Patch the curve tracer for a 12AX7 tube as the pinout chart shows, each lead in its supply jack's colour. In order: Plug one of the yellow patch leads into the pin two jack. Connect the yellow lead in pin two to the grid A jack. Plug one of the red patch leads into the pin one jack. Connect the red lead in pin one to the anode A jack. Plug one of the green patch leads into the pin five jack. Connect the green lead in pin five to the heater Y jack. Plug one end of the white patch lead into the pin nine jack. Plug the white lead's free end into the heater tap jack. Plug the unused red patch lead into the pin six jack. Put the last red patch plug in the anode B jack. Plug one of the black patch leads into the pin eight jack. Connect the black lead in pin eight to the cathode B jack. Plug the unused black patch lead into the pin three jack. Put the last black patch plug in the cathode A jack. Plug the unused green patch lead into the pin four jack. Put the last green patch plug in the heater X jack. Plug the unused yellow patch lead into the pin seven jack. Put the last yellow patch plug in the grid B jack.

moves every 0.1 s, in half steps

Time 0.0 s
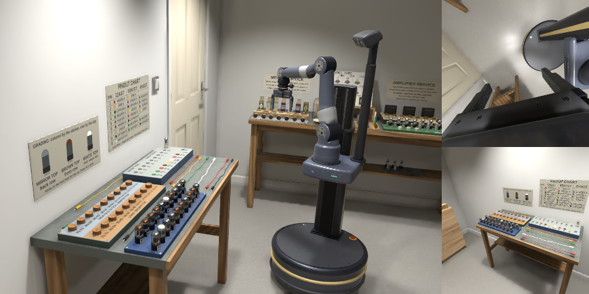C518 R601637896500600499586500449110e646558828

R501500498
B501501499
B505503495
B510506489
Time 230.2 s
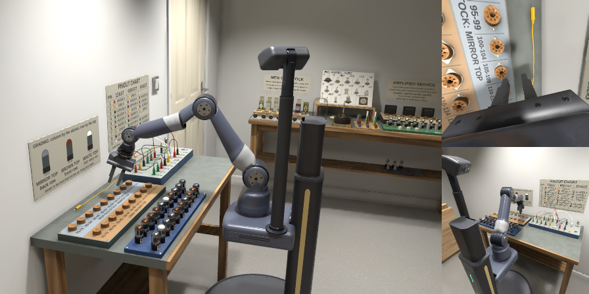C518 R388677672465593492406465507028e486590675

R456500455468520501500
R454500454468522501500
R452500451470522501500
R451500449470522501500
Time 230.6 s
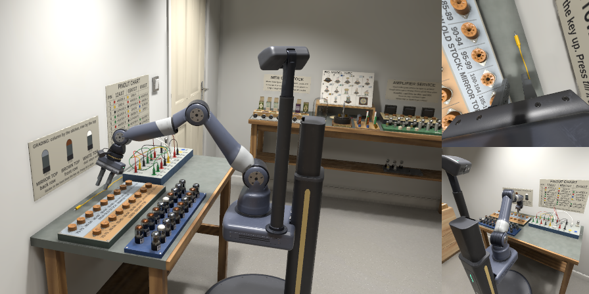C518 R377678661462590477410470530028e478596674

R452502451468522502500
R455504456468522502500
R460510462470522501500
R467518466470520501500
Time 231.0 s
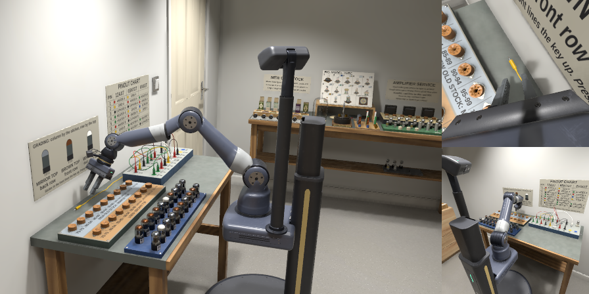C518 R366679651457583464417479551028e472604673

R473524473472520502500
R481524481476518503500
R488520486479514502500
R492518491483512501500
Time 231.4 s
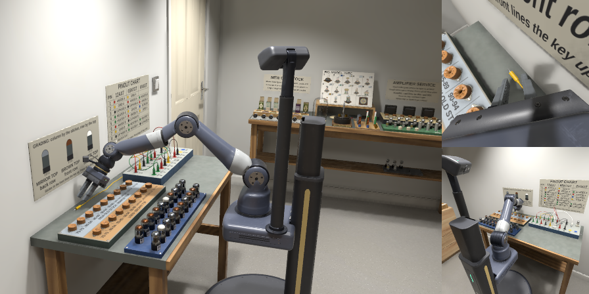C518 R361685646451574455424490565028e468609673

R495510496491508501500
hold
hold
hold
hold
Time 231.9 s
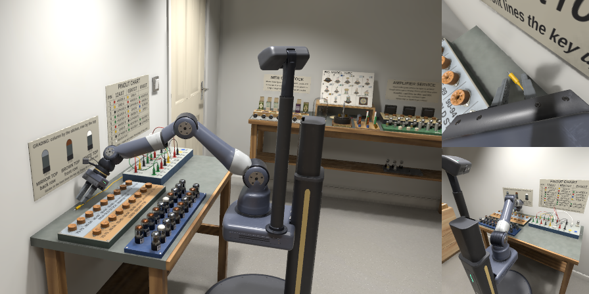C518 R360686646449572454427492568028e468609673

R496500492495496503500
R492504485491494508500
R492510485493494508500
R495510490496496507500
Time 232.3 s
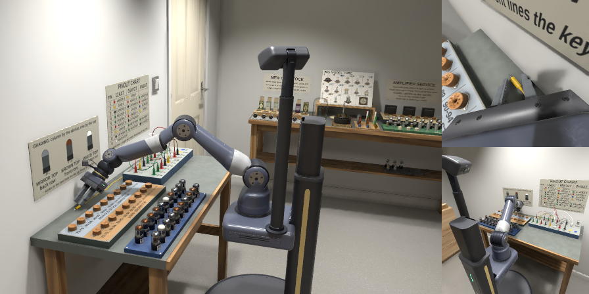C518 R359688643448568448425492565028e466612673

R499514496497498503500
R503516499
R502508501
hold
